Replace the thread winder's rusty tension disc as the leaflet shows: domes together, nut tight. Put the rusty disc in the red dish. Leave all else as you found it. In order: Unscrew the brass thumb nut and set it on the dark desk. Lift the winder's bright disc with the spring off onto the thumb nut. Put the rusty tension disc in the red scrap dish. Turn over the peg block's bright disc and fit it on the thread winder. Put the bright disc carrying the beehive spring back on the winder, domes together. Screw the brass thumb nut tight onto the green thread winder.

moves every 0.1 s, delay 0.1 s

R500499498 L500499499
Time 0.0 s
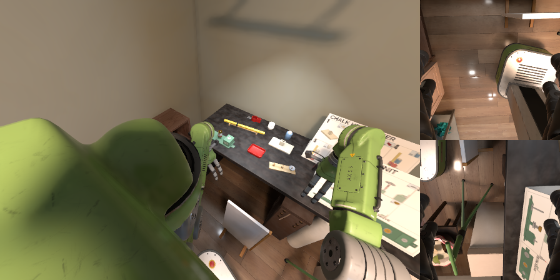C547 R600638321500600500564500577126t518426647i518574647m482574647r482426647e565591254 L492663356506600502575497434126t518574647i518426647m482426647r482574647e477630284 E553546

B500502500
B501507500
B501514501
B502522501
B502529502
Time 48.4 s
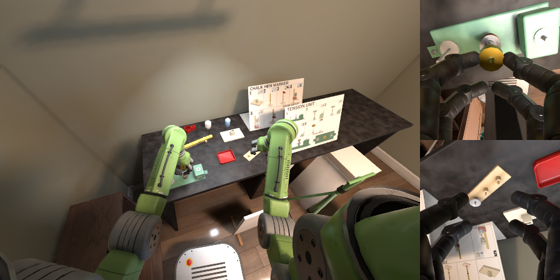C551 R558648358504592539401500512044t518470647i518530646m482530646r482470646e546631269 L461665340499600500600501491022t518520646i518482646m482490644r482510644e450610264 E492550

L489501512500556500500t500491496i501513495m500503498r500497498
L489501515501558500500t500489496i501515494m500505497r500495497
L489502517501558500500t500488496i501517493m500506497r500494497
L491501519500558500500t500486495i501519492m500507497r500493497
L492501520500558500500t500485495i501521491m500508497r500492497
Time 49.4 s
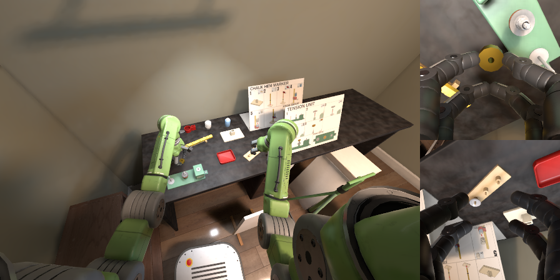C551 R558648358504592539401500512044t518470647i518530646m482530646r482470646e546631268 L454668359500600500447500415020t518519646i518482646m482494642r482506642e449615282 E492550

L504503514501558500500
L505504512501558500500
L505505510500556500500
L503513510500543500500
L501521511501528500500
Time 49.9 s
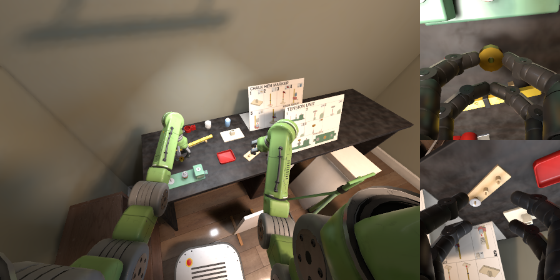C551 R558648358504592539401500512044t518470647i518530646m482530646r482470646e546631268 L456672365500600499400500494020t518519646i518482646m482494642r482506642e450616289 E492550

L499531507501514500500
L499536503
L499533500i501521491
L499523499i501521491
L499515498i501521491
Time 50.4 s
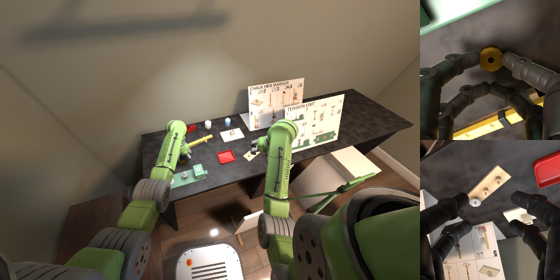C551 R558648357504592539401500512044t518470647i518530646m482530646r482470646e546631268 L456687368500600499400500507020t518519646i518482646m482494642r482506642e450619291 E492550

L499511498t500485494i501521491
L499507498t500490497i501515495m500501500r500499500
Lt500495498i502509497m500495502r500505502
Li502509497
Lt500494498i502509497m500497501r500503501e501506502
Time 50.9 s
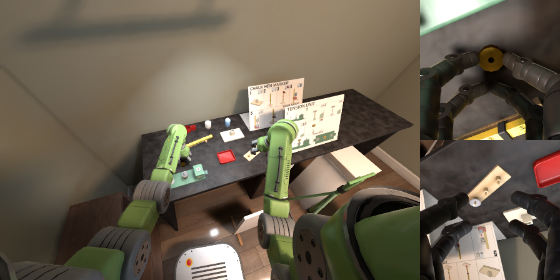C551 R558648357504592539401500512044t518470647i518530646m482530646r482470646e546631268 L456690368500600500400500506022t518520646i518482646m482491643r482509643e450620291 E492550

Li502509497
Li502509497
L500499499i502509497
Lt500495498i501506498
Lt500498499i500502499
Lt500501500i500499500
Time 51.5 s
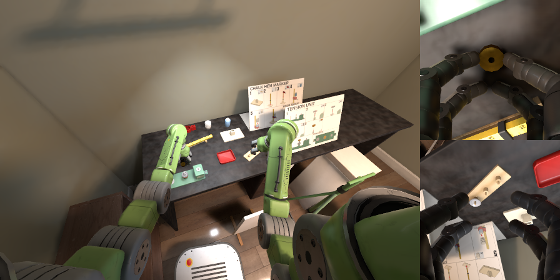C551 R558648357504592539401500512044t518470647i518530646m482530646r482470646e546631268 L456690368500600500400500506023t518520646i518481646m482490644r482510643e450621291 E492550

Lt500501500i500499500m500498500r500502500
Lt500502500i500499500m500497500r500503500
Lt500503500i500498500m500497500r500503500
Lt500506500i500495500m500492501r500508501
Lt500508500i500491500m500485502r500514502
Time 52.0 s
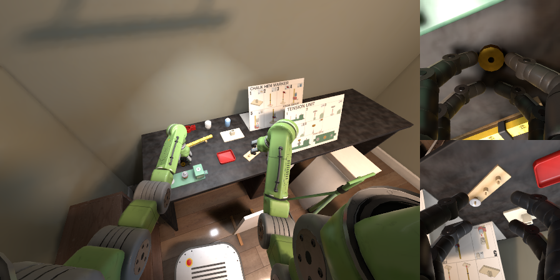C551 R558648357504592539401500512044t518470647i518530646m482530646r482470646e546631268 L456690368500600500400500506030t518525646i518478646m482486644r482514644e450621291 E492550

Lt500505500m500486502r500514502
Lm500490502r500510502
Lm500495501r500506501
Li500499500m500497501
hold
hold
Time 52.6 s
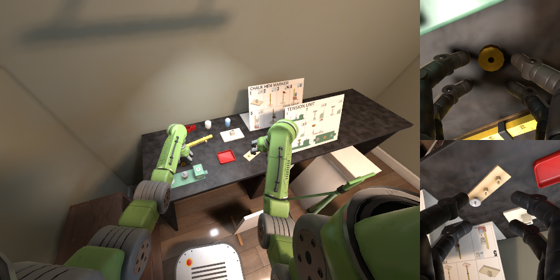C551 R558648357504592539401500512044t518470647i518530646m482530646r482470646e546631268 L456690368500600500400500506043t518530646i518470646m482471647r482529646e450621291 E492550

L500498499
L500494499
L499488499
L499479498
L500470498500502500500e500496499
L502463493500508500500e501498497
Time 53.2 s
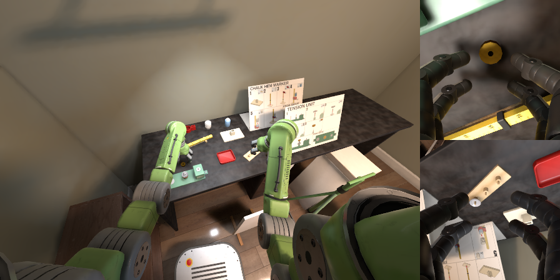C551 R558647357504592539401500512044t518470647i518530646m482530646r482470646e546631268 L456683367500600500400500507043t518530646i518470646m482471647r482530646e450620290 E492550

L504461486499517500500e501500493
L507465476499530500500e502503487
Re500500500 L510471469500541499500e502506478
L509482465504545493500e495516469
L506493464508543486500e488523463
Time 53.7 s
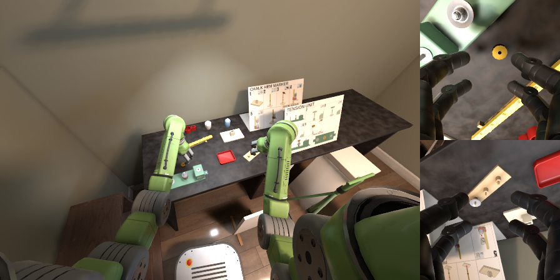C551 R558649357504592539401500512044t518470647i518530646m482530646r482470646e545632268 L460668356504600503418501557043t518530646i518470646m482471647r482530646e450625280 E492550

L503503466512539482500e484527457
L502507470514535481500
L501508476513527484500
L501506483510518489500
L501504491505509494500
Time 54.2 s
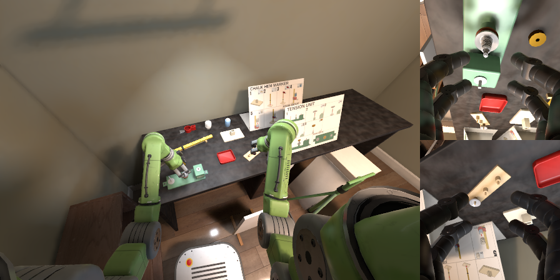C551 R558648358504592539401500512044t518470647i518530646m482530646r482470646e546632269 L462669343535593515460500592043t518530646i518470646m482470647r482530646e444635261 E492550

hold
L500500499
L500499499500500500500
L500500499
L502507500
L505514501
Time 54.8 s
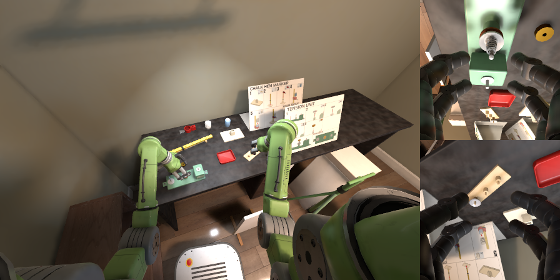C551 R558648358504592539401500512044t518470647i518530646m482530646r482470646e546632269 L462670343537592515463500593043t518530646i518470646m482470647r482530646e444636260 E492550

L506518501
L506519501
L504516501
L502512500
L500506499
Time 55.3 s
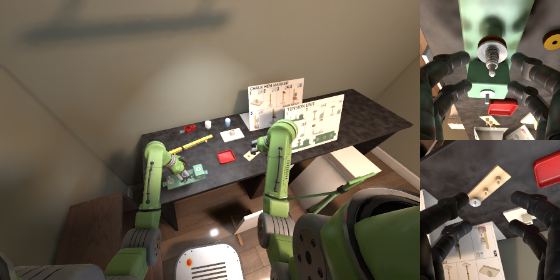C551 R558648358504592539401500512044t518470647i518530646m482530646r482470646e546632269 L465678344537592514463500593043t518530646i518470646m482470647r482530646e444638259 E492550

hold
hold
hold
Lt500495500i500505500m500506500r500495500
L500500500t500489500i500511500m500511500r500490500
Lt500497500i500502500m500502499r500498500
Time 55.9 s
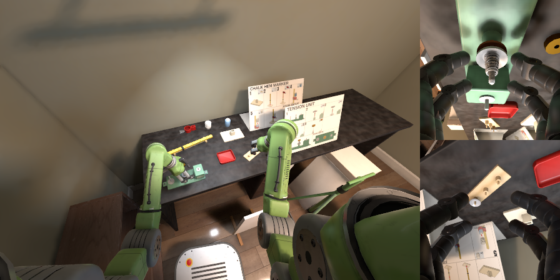C551 R558648358504592539401500512044t518470647i518530646m482530646r482470646e546632269 L465680344537592515463500593038t518527646i518473646m482473647r482527646e444638259 E492550

L500500499t500498499i500504499m500505498r500496499
Lm500502499
Lt500496499i500505499m500505499r500495499
hold
Lm500502500
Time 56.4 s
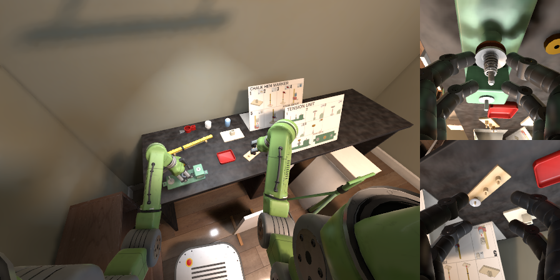C551 R558648358504592539401500512044t518470647i518530646m482530646r482470646e546632269 L465680344537592515463500593030t518524646i518477646m482480645r482521645e444638259 E492550

Lr500499500
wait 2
L500499499
L500496499
L500492498
L500485498
L499478498
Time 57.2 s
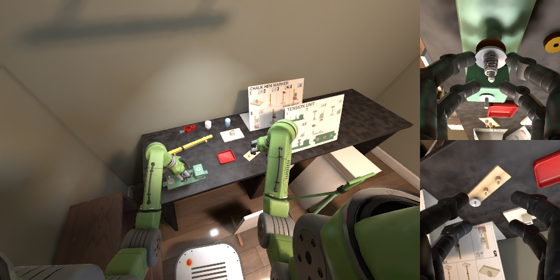C551 R558648358504592539401500512044t518470647i518530646m482530646r482470646e546632269 L465678343537592515463500593030t518524646i518478646m482482645r482519645e444638259 E492550

L499473500
L499471502500498500500
L498475508500490500500
L495481516500476500500
L491492525500463500500
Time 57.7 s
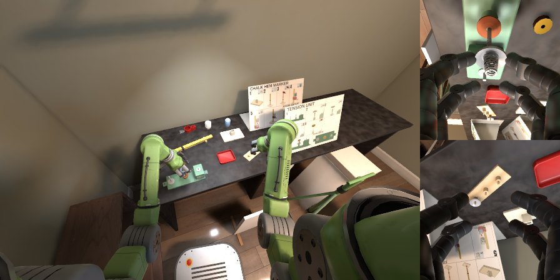C551 R558648358504592539401500512044t518470647i518530646m482530646r482470646e546632269 L464666346535592519454500589030t518523646i518477646m482482645r482519645e444634262 E492550

L489504531500454499500
L488517532502452499500
L487528531503453500500
L488532526504459500500
L491527519504469500500
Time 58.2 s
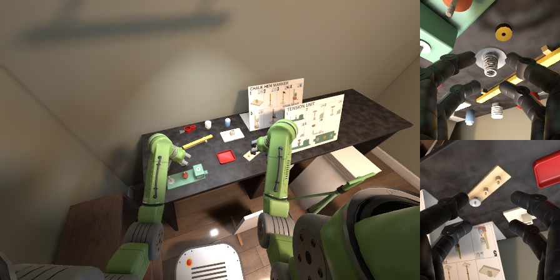C551 R558648358504592539401500512044t518470647i518530646m482530646r482470646e546632269 L458671361515591538407500537030t518523646i518477646m482482645r482519645e446636263 E492550

L494519510503481500500
L498508504
L499502500501498500500
hold
hold
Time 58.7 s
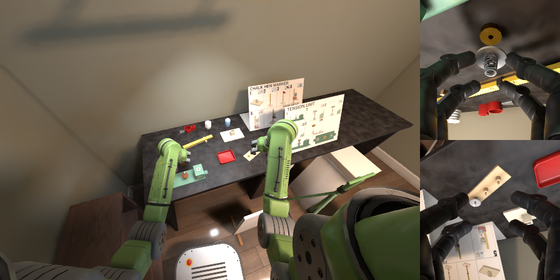C551 R558648358504592539401500512044t518470647i518530646m482530646r482470646e546632269 L455679367503590543400500507030t518523646i518477646m482482645r482519645e447637264 E492550

hold
L500506499
L500512499
L500515500
L500514500
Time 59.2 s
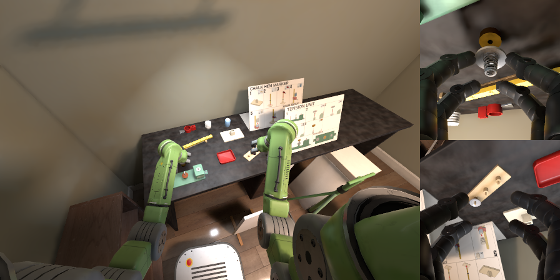C551 R558648358504592539401500512044t518470647i518530646m482530646r482470646e546632269 L455682367503590543400500507030t518523646i518477646m482482645r482519645e447637263 E492550

L500511499
L500508499
hold
hold
L500499499
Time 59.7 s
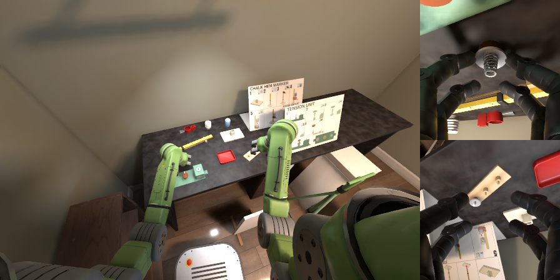C551 R558648358504592539401500512044t518470647i518530646m482530646r482470646e546632269 L456687367503590543400500507030t518523646i518477646m482482645r482519645e447638263 E492550

hold
hold
Lt500499500i500501500
Lt500501500i500499500
Lt500502500i500499500m500498500r500502500
